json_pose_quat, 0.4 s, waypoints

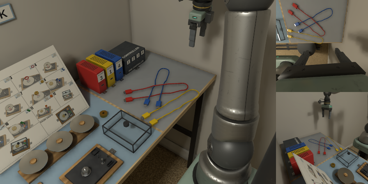R 340 -358 266, 2 0 -100, 8 -100 0, 90. Base. Camera -43 452 725, 51 -58 -64, -78 -63 -5
{"arm": {"position": [0.340, -0.358, 0.266], "rotation": [0.001, -0.999, -0.042, -0.009], "gripper": 0.090}, "base": [0.000, 0.000, 0.000]}

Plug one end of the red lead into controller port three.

{"arm": {"position": [0.417, -0.302, 0.209], "rotation": [0.009, -0.982, -0.184, -0.038], "gripper": 0.063}}
